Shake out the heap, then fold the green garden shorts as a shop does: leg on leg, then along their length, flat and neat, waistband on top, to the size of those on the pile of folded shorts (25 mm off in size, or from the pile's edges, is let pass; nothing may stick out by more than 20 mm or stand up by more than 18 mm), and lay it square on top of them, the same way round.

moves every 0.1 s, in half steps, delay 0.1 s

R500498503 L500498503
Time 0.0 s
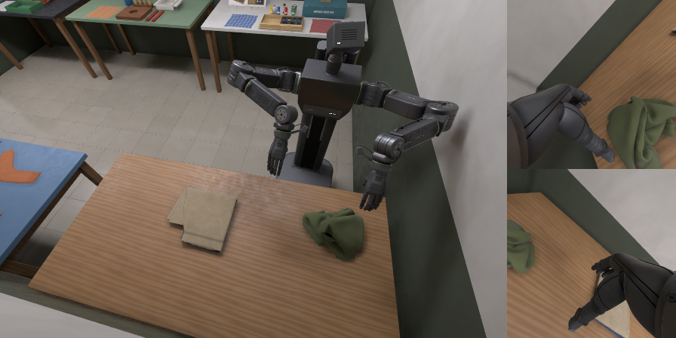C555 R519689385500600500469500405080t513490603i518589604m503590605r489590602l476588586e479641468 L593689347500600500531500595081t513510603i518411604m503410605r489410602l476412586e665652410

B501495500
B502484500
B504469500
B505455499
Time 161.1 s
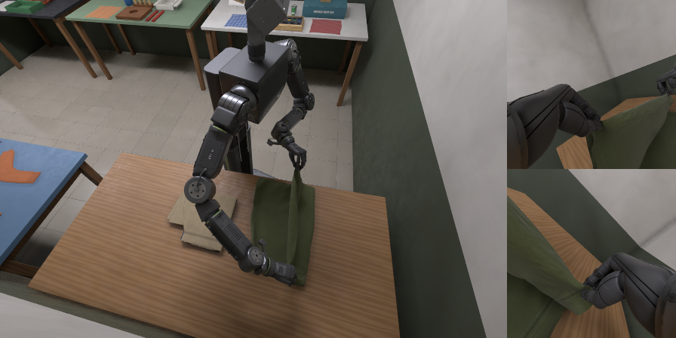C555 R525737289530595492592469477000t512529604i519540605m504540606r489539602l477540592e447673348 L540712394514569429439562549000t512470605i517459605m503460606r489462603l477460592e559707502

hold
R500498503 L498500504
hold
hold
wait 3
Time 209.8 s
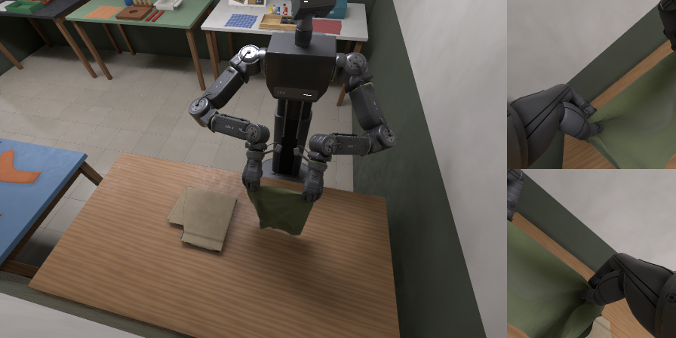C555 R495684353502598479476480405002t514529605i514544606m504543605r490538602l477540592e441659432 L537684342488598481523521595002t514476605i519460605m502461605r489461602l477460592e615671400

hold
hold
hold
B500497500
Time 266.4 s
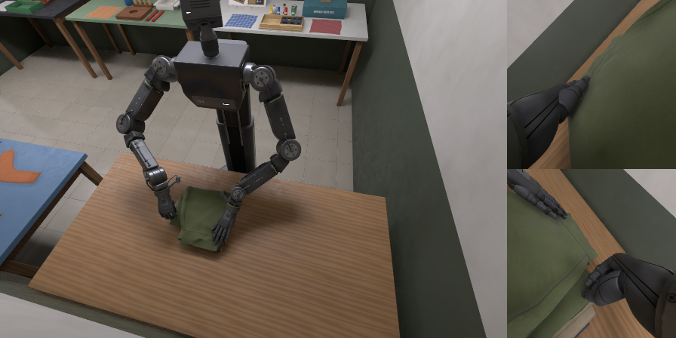C555 R398745358505600501521500402006t513530605i517549605m503549605r490549603l477550592e350683441 L456760343490597480544523587026t547412562i523379580m503369583r485377580l466397571e530694409

Lm500504504
L503508503i500502502m500504505r502503504
L503508503m500505506
hold
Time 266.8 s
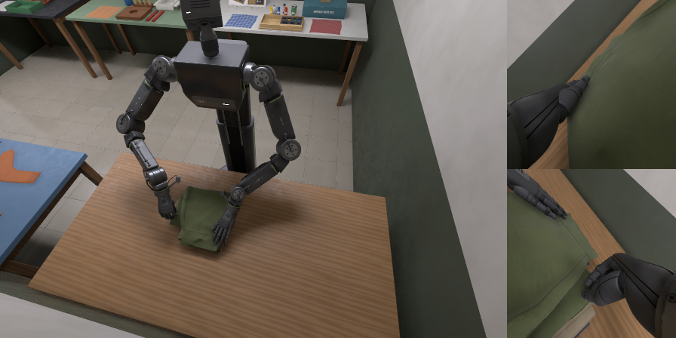C555 R398745358505600501521500402006t513530605i517549605m503549605r490549603l477550592e350683441 L456760343490597479544523587026t547412562i523379580m504369583r485377580l466397571e530694409

L502508506m500506507r501504504
Li499502503
Lm500507507r501505504
L503508503i500503504m500507508r501505505
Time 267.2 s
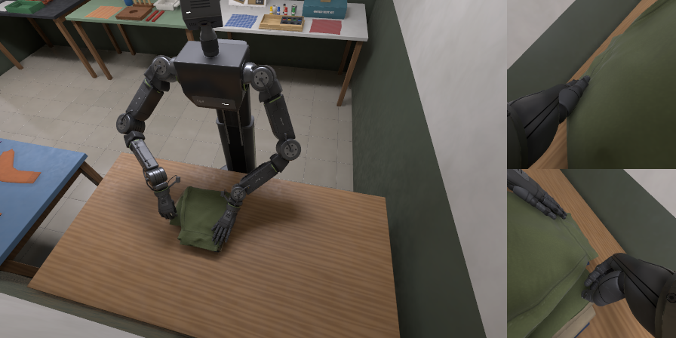C555 R398745358505600501521500402006t513530605i517549605m503549605r490549603l477550592e350683441 L456760343490597479544524587026t547413562i522378580m504369583r485377580l466397571e530695410

Lm500508508
Lr501503504
L503508503m500508509
R501500502 Li500503503m500508509r501501502
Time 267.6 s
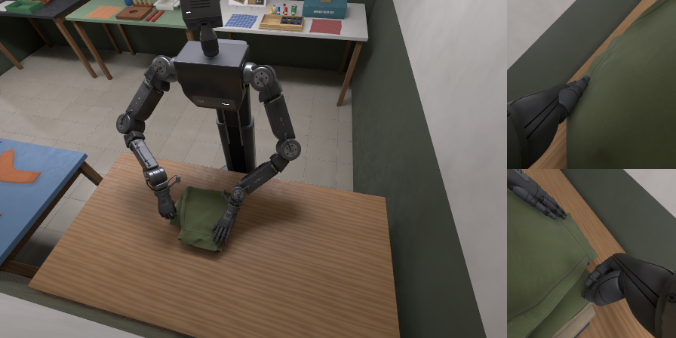C555 R398745358505600501521500402006t513530605i517549605m503549605r490549603l477550592e350683441 L456760343490597479544524586026t547413562i522379581m504370583r485380584l466397571e530695410

R501506502 L503510503i500504503m500509510r501501501
R501512502 Li500504504r501500500
R500520500 Lm500510510
R500522500
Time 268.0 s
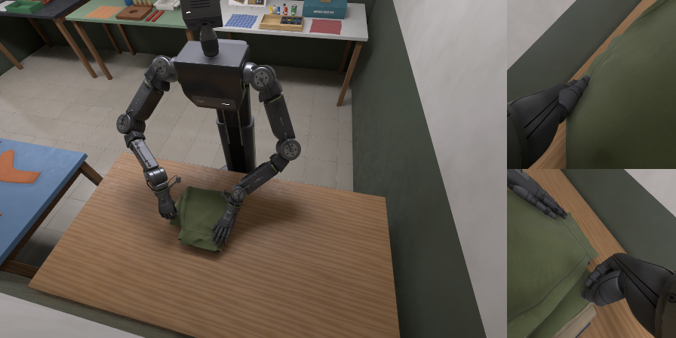C555 R398746358505600501521500402006t513530605i517549605m503549605r490549603l477550592e351684441 L456761343489597478544524586026t547413562i522379580m504369583r486380584l466397571e530695410

R503522500 Lm500511511
R503516500 Lr500500499
Li500504505r500499499
Lm500512512
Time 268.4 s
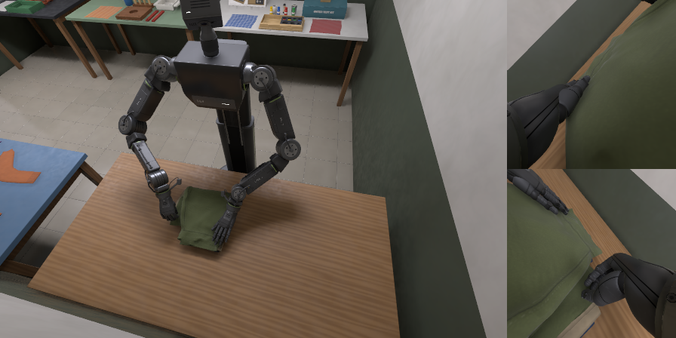C555 R398749358505600501521500402006t513530605i517549605m503549605r490549602l477550592e352685441 L456761343489597478544524586026t547413562i523379581m504370584r485380583l466397571e530695410

hold
hold
Rr500500499 Li499505504m500513512
Lm500513513
hold
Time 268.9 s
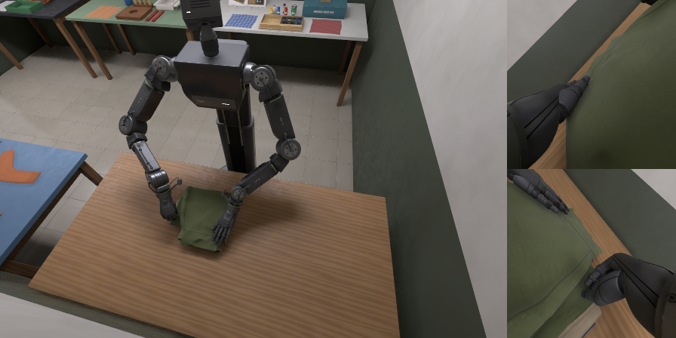C555 R398749358505600501521500402006t513530605i517549605m503549605r490549602l477550592e352685441 L455760343489597478544524586025t547413562i522380581m504370584r485378582l466397571e530695410

R501502502 Lm500513513
Rt500499499r500500501 Li500504505
Lm500514513r501500500
R500502500m501500501
Rt500498500
R500504500t500505499i500497499m500499500r500495500l500495500 Lm500514513
